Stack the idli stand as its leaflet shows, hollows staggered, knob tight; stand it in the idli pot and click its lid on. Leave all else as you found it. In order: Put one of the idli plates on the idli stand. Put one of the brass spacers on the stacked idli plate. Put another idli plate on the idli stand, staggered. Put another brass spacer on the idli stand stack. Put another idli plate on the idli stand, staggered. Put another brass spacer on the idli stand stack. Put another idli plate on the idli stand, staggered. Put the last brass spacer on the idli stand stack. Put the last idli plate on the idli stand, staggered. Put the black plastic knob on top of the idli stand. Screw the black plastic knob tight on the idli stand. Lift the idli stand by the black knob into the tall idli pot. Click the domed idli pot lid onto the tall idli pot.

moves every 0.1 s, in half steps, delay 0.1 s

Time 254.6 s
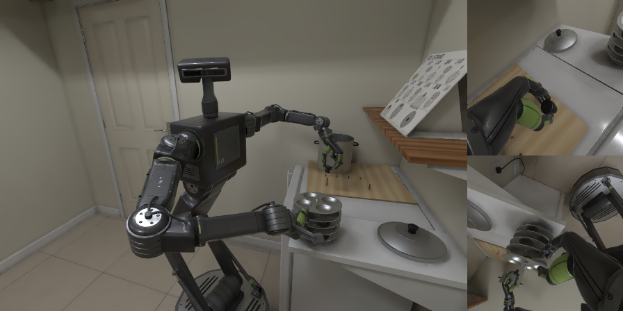C519 R555607412560494579497599510021t515531624i523563625m506571626r490540562l478540556e450578358 L614611518474596486425489565025t514473624i524433625m506433625r490457556l478458551e553558591

R393516460r500500502 L478446396502498515500
R386516459m500496500r500500502l500500502 L474446396506498513500
R385518458500498500500r500500502 L467448396507496511500
R393516460 L461448397511494509500t502484496m500507498
R404514465l501499501 L458450398512492508500e559474414
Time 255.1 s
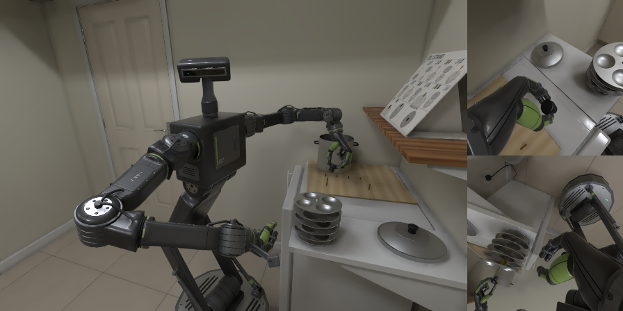C519 R524613400560495579496600509017t515531624i523563625m506563625r490540566l478540559e423572360 L606596487460591490427475563025t514473624i524433625m506433625r490457556l478458551e571559576

R427512473 L454454400514490504500e553462413
R451508483 L450458404516488501500
R475502494 L443466407518486495500
R492500497 L441472413516482489500t501485496
L441480422514480485500e520458397
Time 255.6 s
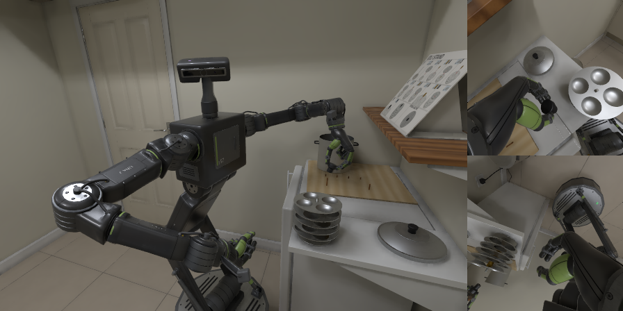C519 R510616394560495580496599509016t515531624i523563625m506563625r490540566l479539560e410565365 L592585460460591499421465550025t515473624i524433625m506433625r490457556l478458551e585550551

R499498502 L441488429513478480500e511456400
L441496436509476475500e504460401
L442502442507476471500e498466402
L445508449502476468500e489466401
L450512456496476465500t501486496m501506497
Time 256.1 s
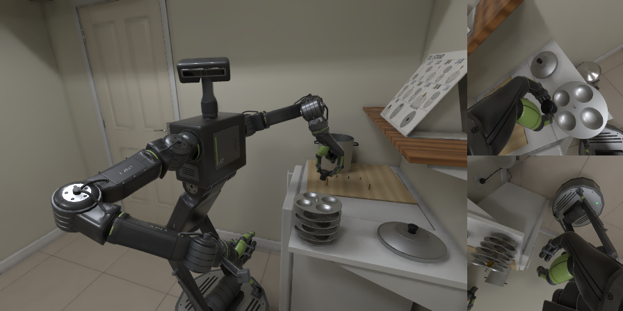C519 R510616394560495580496599509016t515531624i523563625m506563625r490540566l479539560e410565365 L578584443477597502407477530025t514473624i524433625m506433625r490457556l478458551e588539523

L459510467493480470500
L471508479495486478500e481478441
L486504491496494488500e486480470
L496500500498498496500t502483495i498510497m499507498e495492490
hold
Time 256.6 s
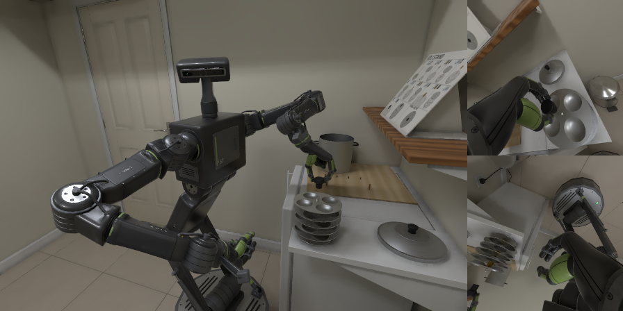C519 R510616394560495580496599509016t515531624i523563625m506563625r490540566l479539560e410565365 L570587434501600498401501516026t514473624i524433625m507433625r490457556l478458551e583533505

Lm500508498
Lt502482495
hold
R500498504 L500498504
L500500507
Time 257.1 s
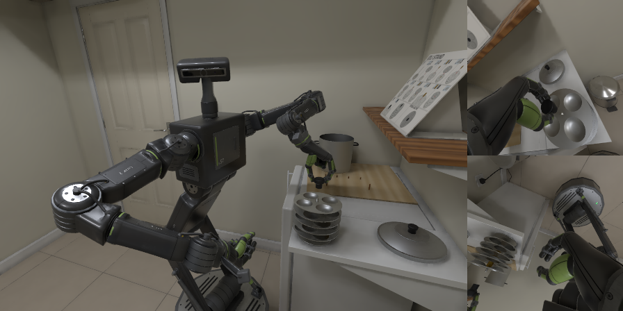C519 R510616394560495580496599509016t515531624i523563625m506563625r490540566l479539560e410565365 L570587434501600498401501515025t514473624i523433625m507433625r490457556l478458551e583533505

Lt502483495
hold
hold
L498516503
L498536503502500501500
